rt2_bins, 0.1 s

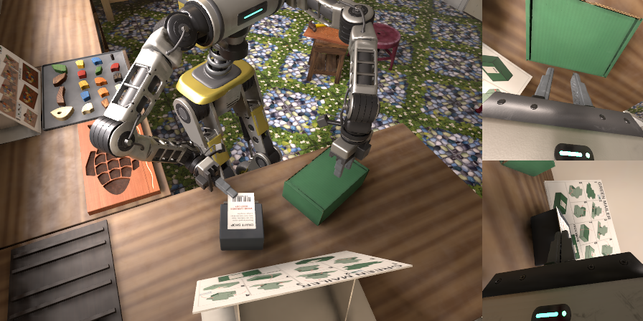R 320 -295 80, 100 2 -9, 10 -11 99, 0. L 521 -68 174, 4 -1 -100, 6 100 -1, 33. Base. Camera 703 -662 867, -44 46 -77, 72 70 0

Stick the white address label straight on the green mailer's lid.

0 128 128 130 128 128 128 255 128 128 128 128 128 128 179 128 128 128
